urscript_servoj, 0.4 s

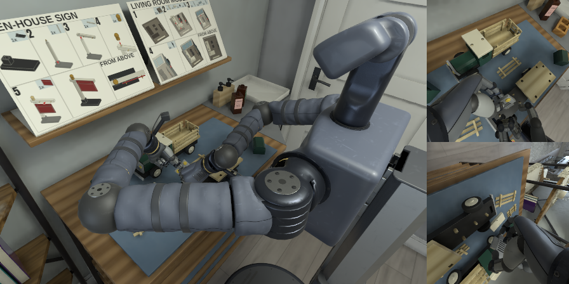R joints 64 4 -93 109 22 -89 -11, 449 92 137, 74 -37 -56, 7 87 -48, 27, tips 16 18 107, 16 76 108, 6 43 74, -10 40 66, -22 39 59. L joints 83 45 -96 93 108 -59 38, 491 106 165, -62 -36 -69, -78 34 53, 3, tips 15 -37 124, 24 -55 126, 6 -55 125, -10 -43 56, -22 -41 51. Torso joints 798. Base. Camera -21 541 820, 49 -60 -63, -75 -66 5
servoj([1.1232, 0.0679, -1.6211, 1.8987, 0.3830, -1.5571, -0.1845]) # right
rq_move(184) # right
set_thumb([0.016, 0.018, 0.107]) # right
set_index([0.016, 0.076, 0.108]) # right
set_middle([0.006, 0.043, 0.074]) # right
set_ring([-0.010, 0.040, 0.066]) # right
set_little([-0.022, 0.039, 0.059]) # right
servoj([1.4478, 0.7781, -1.6732, 1.6244, 1.8813, -1.0370, 0.6618]) # left
rq_move(248) # left
set_thumb([0.015, -0.037, 0.124]) # left
set_index([0.024, -0.055, 0.126]) # left
set_middle([0.006, -0.055, 0.125]) # left
set_ring([-0.010, -0.043, 0.056]) # left
set_little([-0.022, -0.041, 0.051]) # left
set_torso([0.798])
set_base([0.000, 0.000, 0.0000])

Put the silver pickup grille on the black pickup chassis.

servoj([1.1409, 0.0868, -1.4621, 2.0126, 0.5194, -1.7321, -0.1144]) # right
set_little([-0.021, 0.039, 0.058]) # right
servoj([1.4564, 0.7762, -1.6704, 1.6459, 1.8484, -1.0574, 0.5785]) # left
rq_move(255) # left
set_thumb([0.017, -0.057, 0.117]) # left
set_index([0.021, -0.044, 0.121]) # left
set_middle([0.005, -0.046, 0.120]) # left
set_little([-0.021, -0.041, 0.051]) # left
set_base([0.000, 0.000, 0.0005])
